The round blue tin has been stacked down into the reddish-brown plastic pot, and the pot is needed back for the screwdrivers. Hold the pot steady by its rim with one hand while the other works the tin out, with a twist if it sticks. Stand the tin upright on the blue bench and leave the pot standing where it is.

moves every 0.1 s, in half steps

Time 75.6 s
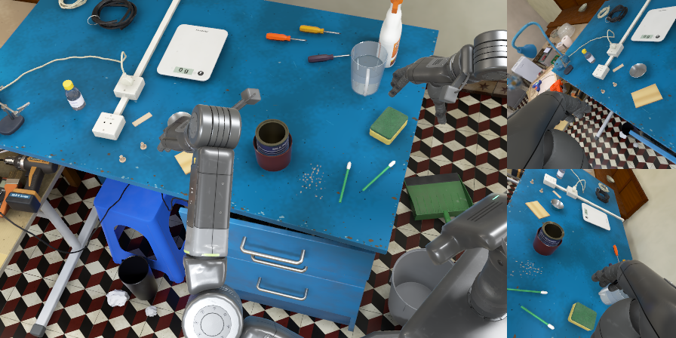C556 R564718435500600500428500570096t515488623i521606624m504606625r487607622l472604602e659687415 L451716407500600500572500430096t515512623i521394624m504394625r487393622l472396602e463708323

R499498498 L499498498
Lt500501499i500498499
Lt500508497i500491496m500495498r500498499
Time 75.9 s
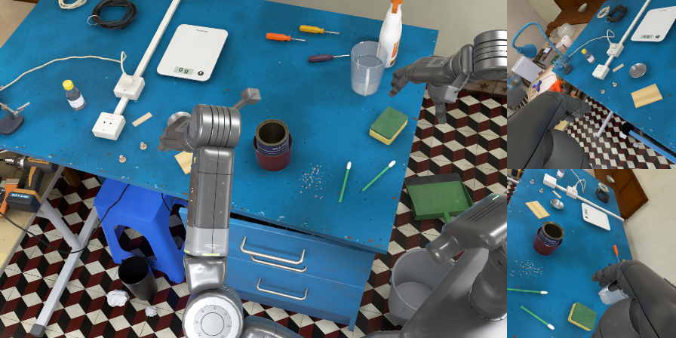C556 R564718435500600500428500570096t515488623i521606624m504606625r487607622l472604602e659687415 L451716408500600500572500430096t515512623i521394624m504394625r487393622l472396602e463708323

Lt499515492i500484491m500490494r500492495l499495497
R500498496 Lt501520487i500479485m500482487r500485490l499489492
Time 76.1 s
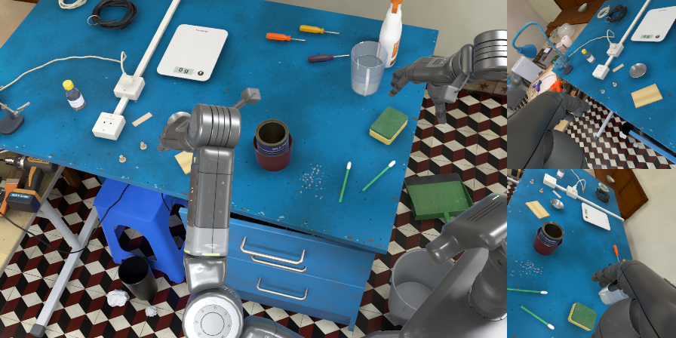C556 R564718435500600500428500570096t515488623i521606624m504606625r487607622l472604602e659687415 L451716408500600500572500430096t515520620i521388622m504389623r487390620l472394602e463708323

Lt501517487i500484488m500482486r500483488l498483485
Lt499509491i500490490l499487488
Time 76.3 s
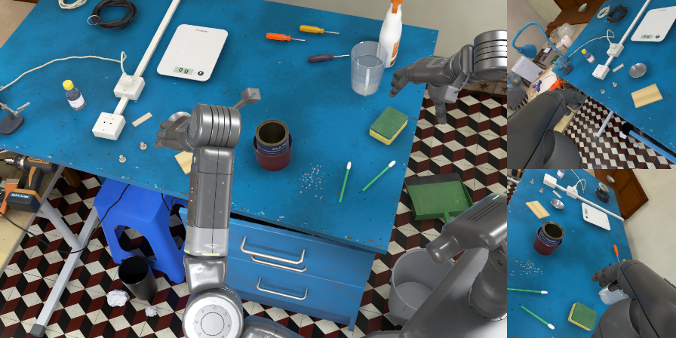C556 R564718435500600500428500570096t515488623i521606624m504606625r487607622l472604602e659687415 L451716408500600500572500430096t516533611i521375613m504376613r487379612l471385594e463708323

Lt499504495i500495494m500493494r500492494
Lm500497498r500494495l499496495
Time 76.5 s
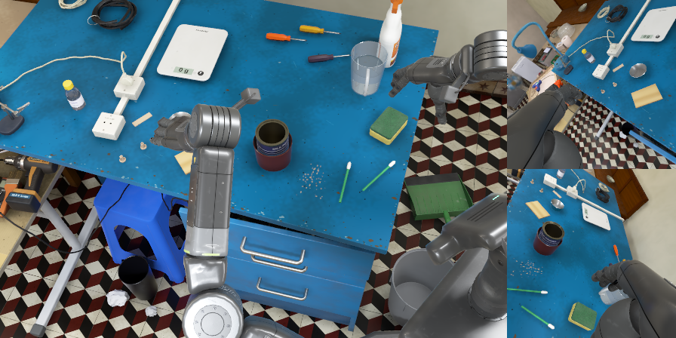C556 R564718435500600500428500570096t515488623i521606624m504606625r487607622l472604602e659687415 L451716408500600500572500430096t515536607i521371608m504371609r487373608l470378588e463708323

R499498498 Lt501500500i500501501m500500501r500498499l500499498
R486502504 L502508504505502496500t500495504i500504504m500505504r500505504l501504504
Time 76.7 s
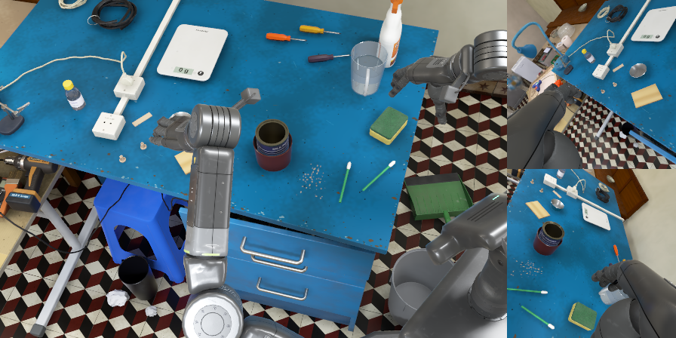C556 R564718435500600500428500570096t515488623i521606624m504606625r487607622l472604602e659687415 L451716408500600500572500430096t515536606i521371607m504370608r487370606l470378587e463708323

R466510512497500503500 L504524516509502490500m500505504
R440520523497502508500 L505542528514504481500t500496504i500506504m500505504r500505504
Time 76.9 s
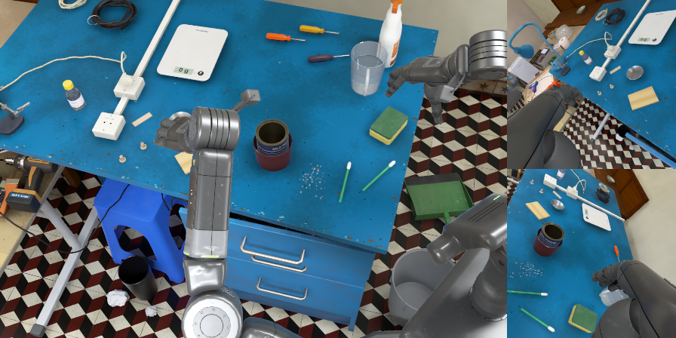C556 R561719436499600499428500570096t515488623i521606624m504606625r487607622l472604602e657685416 L452718409503600503571499430096t515533609i521374610m504374612r487375609l471383592e462711323

R422526530495502509500 L506554541520506474500t500497503i500505504m500504504l500498498
R412530534495502509500 L508560544523506471500t500497503
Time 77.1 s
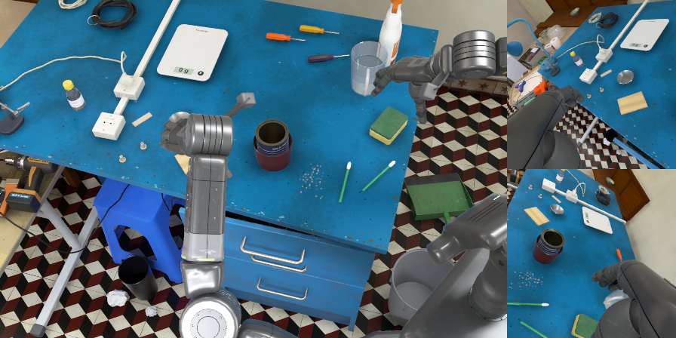C556 R553722439496600497429499570096t515488623i521606624m504606625r487607622l472604602e651682418 L453724414512599509569498428096t515531612i521377613m504376614r487377611l472384593e461716323

R409530536496502510500 L510564546525506470500t500498501i500501500m500501500
R412528534496502512500 L510562546523508473500t500492504i500505502m500504501
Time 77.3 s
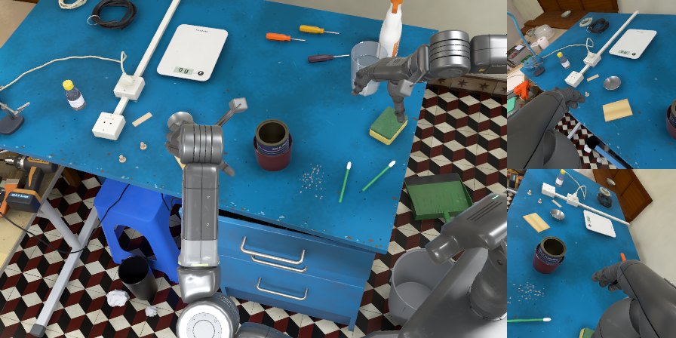C556 R543725443493600495429499571096t515488623i521606624m504606625r487607622l472604602e643680421 L454731419523596517567497426096t515529613i521379614m504378615r487377611l472382592e459723324

R414528533494502511500e429500538 L512562545523508473500t500499500i500501500m500501500
R414530533494502511500e427514548 L515562546525506470500t500496502i500503502m500502501
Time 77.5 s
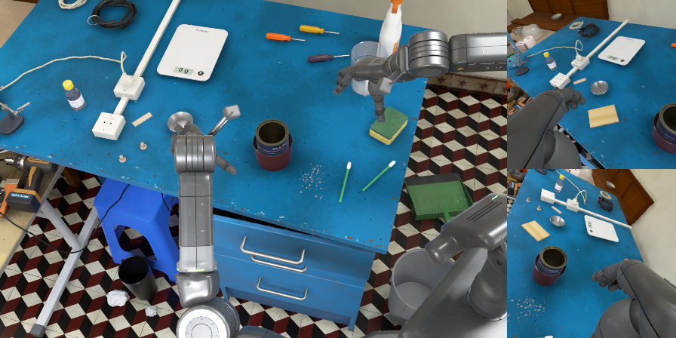C556 R534729447490599493430498571096t515488623i521606624m504606625r487607622l472604602e635679424 L456737425533591524565496424096t515525615i521381615m504380615r487377611l472382592e458730324

R413530536496502510500e428526551 L515562546525506470500t500492505i500505503m500503502
R412532534496502512500e428534551 L517564545523506471500t500488506i500507503m500504501
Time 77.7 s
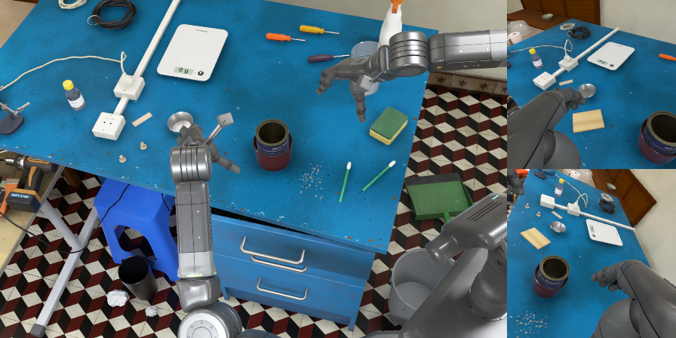C556 R525732451486599491430497572096t515488623i521606624m504606625r487607622l472604602e627681430 L457744430544585531563496422096t515523616i521383616m504380616r487377611l472382592e458737325

R414534533496502512500e429538547 L518564542523506473500i500505502m500503501
R415536531495502513500e429542543 L520562544523506473500t500510495i500493497m500496499
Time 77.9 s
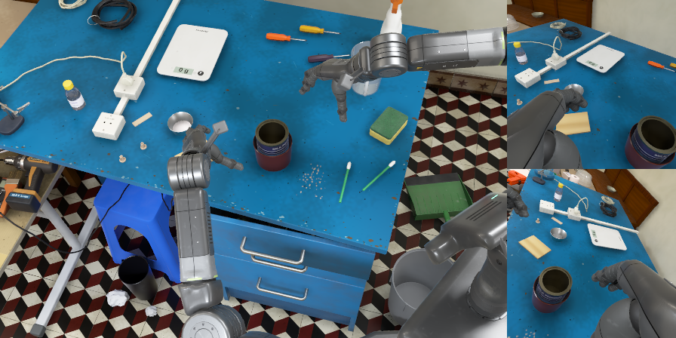C556 R515736455482598489431495572096t515488623i521606624m504606625r487607622l472604602e620685435 L459751435552577536560496420096t515515620i521387618m504383617r487377611l472382592e459744326

R416540528494502511500e429552543 L522564543523506471500
R419546525494502511500e430550535 L527562543523508471500
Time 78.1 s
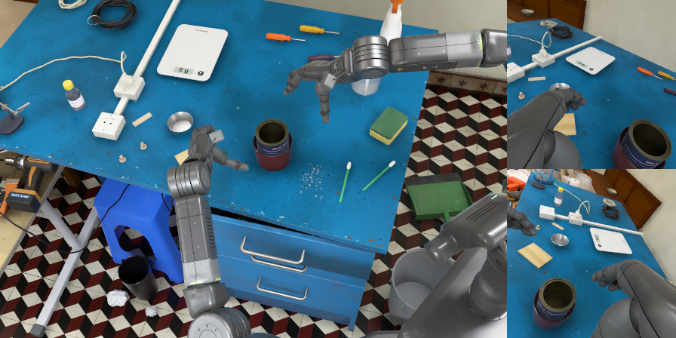C556 R506740458479597487431495573096t515488623i521606624m504606625r487607622l472604602e612690439 L462757440561568541558497419096t515525616i521381615m504379616r487377611l472382592e461752328

R423552523496504510500e431540522 L528562541523506473500
R431556516496502510500 L532558536523506473500t500501499
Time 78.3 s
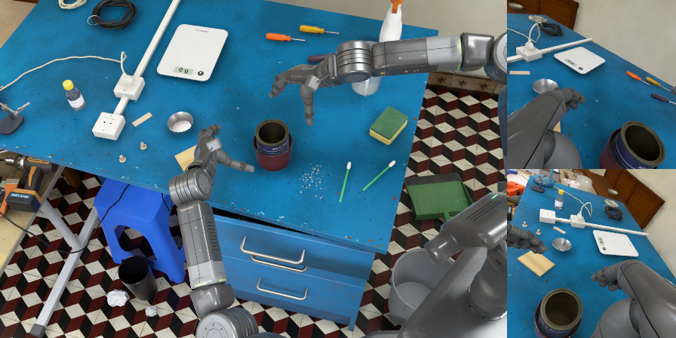C556 R498746460475596485433494574096t515488623i521606624m504606625r487607622l472604602e605695442 L465764445569558544555498417096t515528614i521379614m504378616r487377611l472382592e464759330

R444556506496502510500 L532552530520506476500
R461546501497502508500 L529538523516504480500
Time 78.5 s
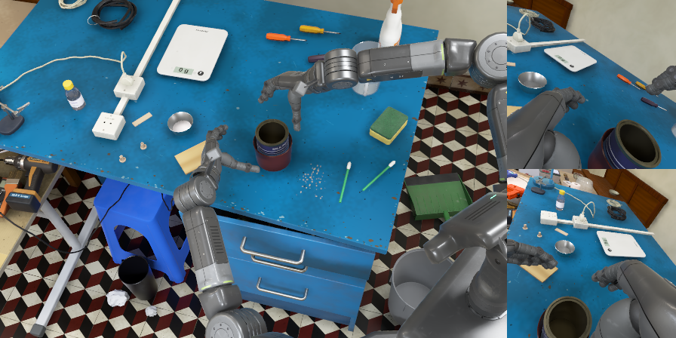C556 R491752461472595483433493574096t515488623i521606624m504606625r487607622l472604602e600698443 L469769449575548546553499415096t515528614i521379614m504378616r487377611l472382592e468766332

R480534498498502505500e477522507 L523524514510502487500
R491520495e492518508 L513512505506500493500
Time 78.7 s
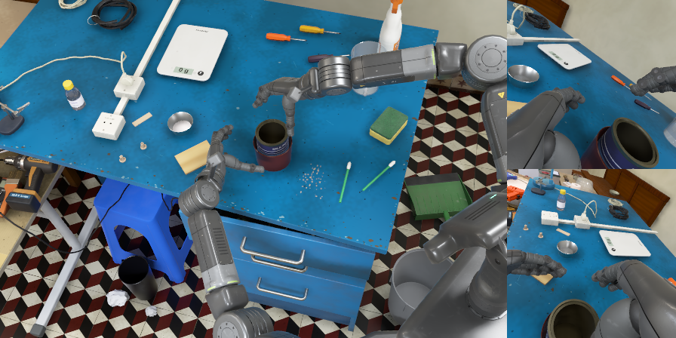C556 R488757462470594482434493574096t515488623i521606624m504606625r487607622l472604602e597700443 L471772451577542548553500415096t515528614i521379614m504378616r487377611l472382592e470769334

R498506496501500502500
hold
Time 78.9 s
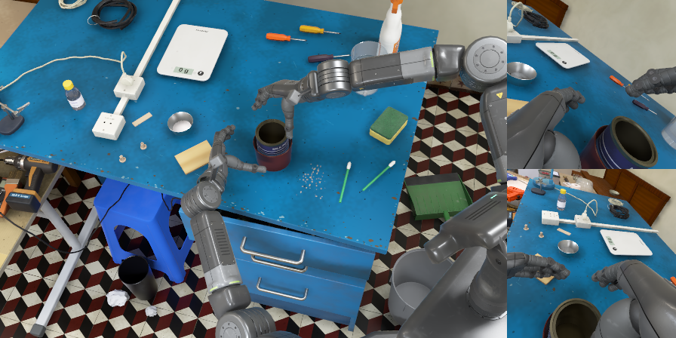C556 R488758461470594482434492574096t515488623i521606624m504606625r487607622l472604602e597701444 L472773451578541548553500415096t515528614i521379614m504378616r487377611l472382592e471770334

hold
hold
hold
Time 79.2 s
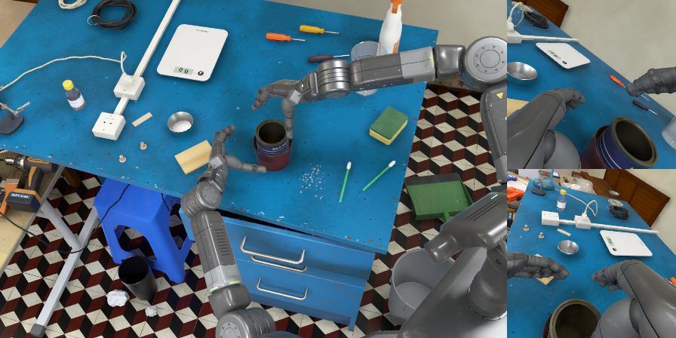C556 R488758461470594483434492574096t515488623i521606624m504606625r487607622l472604602e597701444 L472773451578541548553500415096t515528614i521379614m504378616r487377611l472382592e471770334

L501496497
R500496496 L502494495
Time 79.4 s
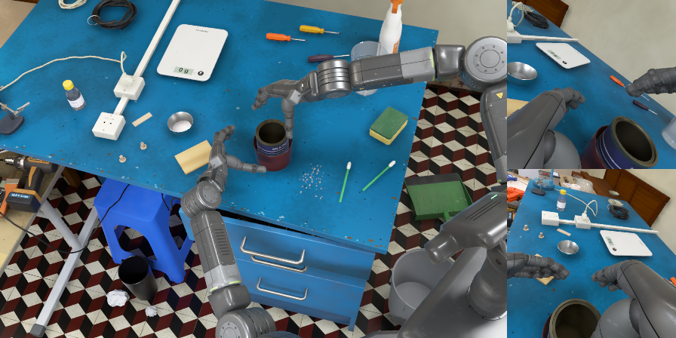C556 R488758461470594483434492574096t515488623i521606624m504606625r487607622l472604602e597701444 L472773451578541548553500415096t515528614i521379614m504378616r487377611l472382592e471770334

L502494495
hold
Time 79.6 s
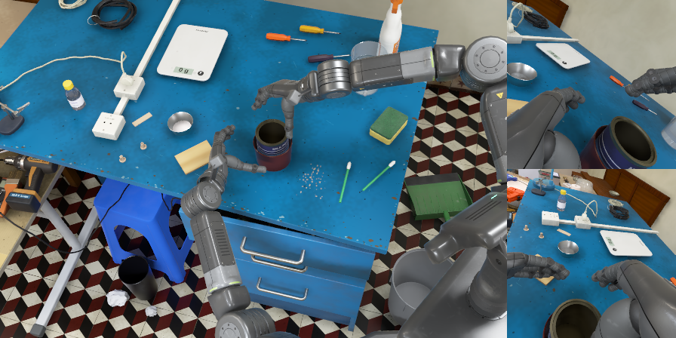C556 R488757461470594483434492574096t515488623i521606624m504606625r487607622l472604602e597701444 L472772451578541548553500415096t515528614i521379614m504378616r487377611l472382592e471770334

hold
R498510494t500501500r500499500l500499500 L514506507t500497502i500503503m500504503r500504503l500504503
